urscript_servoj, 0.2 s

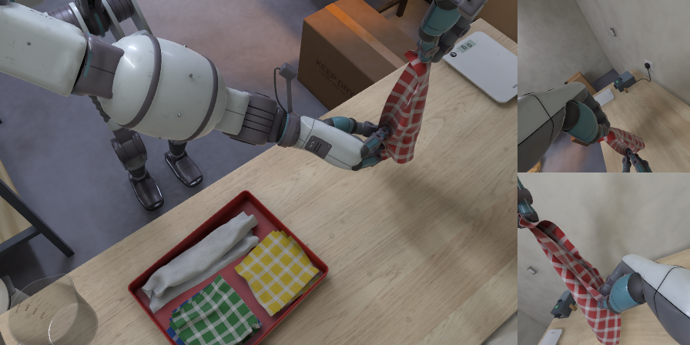R joints 146 12 -135 100 163 26 39, 799 233 1092, 5 91 -40, 100 -5 0, 0, tips 21 52 154, 30 64 155, 3 60 154. L joints 155 26 -115 72 92 -116 121, 820 255 1310, 1 0 -100, 0 -100 0, 0, tips 19 -52 152, 28 -63 154, 6 -65 154. Torso joints 429. Base. Camera 1067 -233 1790, -41 29 -87, 58 81 0
servoj([2.5460, 0.2048, -2.3591, 1.7425, 2.8392, 0.4575, 0.6874]) # right
rq_move(255) # right
set_thumb([0.021, 0.052, 0.154]) # right
set_index([0.030, 0.064, 0.155]) # right
set_middle([0.003, 0.060, 0.154]) # right
servoj([2.7006, 0.4593, -2.0125, 1.2552, 1.6024, -2.0164, 2.1180]) # left
rq_move(255) # left
set_thumb([0.019, -0.052, 0.152]) # left
set_index([0.028, -0.063, 0.154]) # left
set_middle([0.006, -0.065, 0.154]) # left
set_torso([0.429])
set_base([0.000, 0.000, 0.0000])

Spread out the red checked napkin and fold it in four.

set_thumb([0.026, 0.088, 0.137]) # right
set_index([0.028, 0.038, 0.143]) # right
set_middle([0.007, 0.049, 0.148]) # right
set_thumb([0.025, -0.084, 0.138]) # left
set_index([0.029, -0.042, 0.144]) # left
set_middle([0.007, -0.054, 0.148]) # left
set_base([0.000, 0.000, -0.0001])
